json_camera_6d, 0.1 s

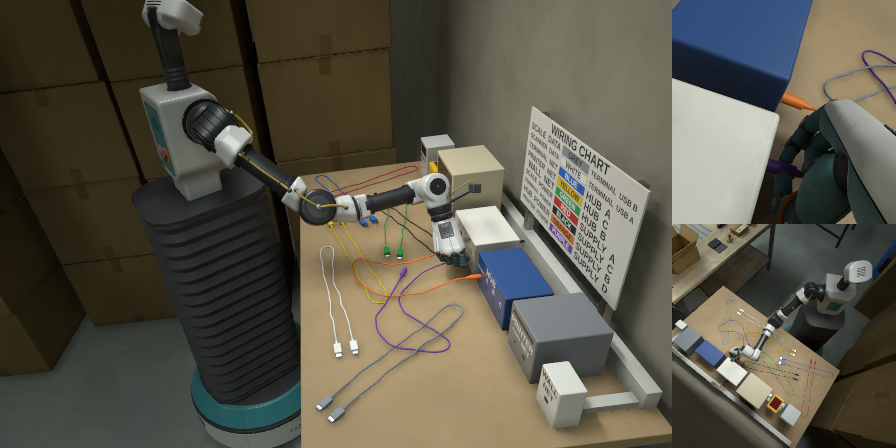R 343 104 1246, 40 69 61, -4 67 -74, 1, tips 15 34 107, 19 54 109, 7 45 63, -10 43 56, -22 42 51. Base. Camera 1658, -10 -84 -53
{"arm": {"position": [0.343, 0.104, 1.246], "rotation": [0.916, -0.272, -0.295, -0.038, 0.673, -0.739], "gripper": 0.001, "thumb": [0.015, 0.034, 0.107], "index": [0.019, 0.054, 0.109], "middle": [0.007, 0.045, 0.063], "ring": [-0.010, 0.043, 0.056], "little": [-0.022, 0.042, 0.051]}, "base": [0.000, 0.000, 0.000]}

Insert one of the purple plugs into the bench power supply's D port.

{"arm": {"position": [0.346, 0.104, 1.246], "rotation": [0.916, -0.273, -0.295, -0.037, 0.673, -0.738], "gripper": 0.000, "thumb": [0.019, 0.053, 0.096], "index": [0.023, 0.034, 0.095], "middle": [0.007, 0.044, 0.063], "ring": [-0.011, 0.043, 0.055], "little": [-0.021, 0.041, 0.051]}, "base": [0.000, 0.000, 0.000]}
